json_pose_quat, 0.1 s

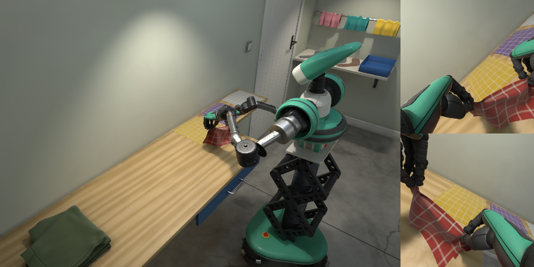R 477 73 939, 3 24 -97, 100 0 3, 0, tips 16 41 125, 22 50 126, 8 50 125, -13 47 122, -28 49 109. L 498 233 1010, 19 -3 -98, -97 18 -19, 0, tips 15 -38 125, 22 -51 126, 6 -49 126, -12 -47 122, -28 -49 109. Base. Camera -337 1403 1924, 51 -65 -56, -78 -62 1
{"right": {"position": [0.477, 0.073, 0.939], "rotation": [0.074, -0.702, -0.702, -0.095], "gripper": 0.000, "thumb": [0.016, 0.041, 0.125], "index": [0.022, 0.050, 0.126], "middle": [0.008, 0.050, 0.125], "ring": [-0.013, 0.047, 0.122], "little": [-0.028, 0.049, 0.109]}, "left": {"position": [0.498, 0.233, 1.010], "rotation": [0.063, -0.638, 0.764, -0.072], "gripper": 0.000, "thumb": [0.015, -0.038, 0.125], "index": [0.022, -0.051, 0.126], "middle": [0.006, -0.049, 0.126], "ring": [-0.012, -0.047, 0.122], "little": [-0.028, -0.049, 0.109]}, "base": [0.000, 0.000, 0.000]}

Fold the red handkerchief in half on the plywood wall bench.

{"right": {"position": [0.482, 0.066, 0.953], "rotation": [0.059, -0.698, -0.707, -0.097], "thumb": [0.021, 0.082, 0.101], "index": [0.018, 0.027, 0.114], "middle": [0.005, 0.039, 0.119]}, "left": {"thumb": [0.021, -0.080, 0.101], "index": [0.018, -0.026, 0.113], "middle": [0.005, -0.037, 0.119], "ring": [-0.012, -0.048, 0.122]}}
